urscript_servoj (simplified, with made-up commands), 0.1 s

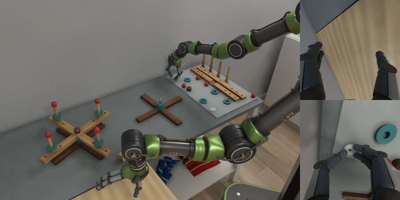R joints 26 40 36 11 -37 164, 684 -500 28, 0 0 -100, -96 28 0, 14, tips 0 -15 144, 12 17 146, -12 15 146. L joints 23 34 68 0 -110 0, 673 471 151, 49 21 -85, -78 -33 -53, 126, tips 0 75 145, 12 -74 147, -12 -74 147. Torso joints 673. Base. Camera 398 1017 1033, 22 -76 -62, -96 -29 1
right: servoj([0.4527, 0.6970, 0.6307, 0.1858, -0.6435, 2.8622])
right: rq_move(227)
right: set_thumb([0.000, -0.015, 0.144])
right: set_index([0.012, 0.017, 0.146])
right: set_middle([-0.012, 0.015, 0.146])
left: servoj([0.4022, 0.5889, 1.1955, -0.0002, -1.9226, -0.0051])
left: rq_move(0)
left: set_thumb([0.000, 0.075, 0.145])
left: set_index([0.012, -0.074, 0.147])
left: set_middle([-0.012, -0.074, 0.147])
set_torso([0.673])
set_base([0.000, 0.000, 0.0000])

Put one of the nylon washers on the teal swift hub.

right: servoj([0.4471, 0.6222, 0.8844, 0.3018, -0.8627, 2.6641])
right: rq_move(255)
right: set_thumb([0.000, -0.005, 0.140])
right: set_index([0.012, 0.008, 0.143])
right: set_middle([-0.012, 0.007, 0.143])
left: servoj([0.4026, 0.5882, 1.1971, 0.0001, -1.9231, -0.0055])
